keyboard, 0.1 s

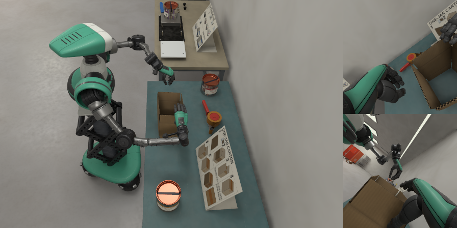R 76 1151 953, -7 64 76, -7 -76 64, 96, tips 15 -12 123, 21 104 125, 4 106 126, -13 107 122, -29 105 102. L 19 1106 1186, 1 100 -1, -100 0 -10, 6, tips 15 -36 124, 21 -58 125, 4 -57 125, -13 -58 122, -27 -60 109. Base. Camera 2209, 3 77 64, 100 -4 0

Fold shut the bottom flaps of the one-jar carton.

R> f6 w4 x1 L> d1 f13 s7
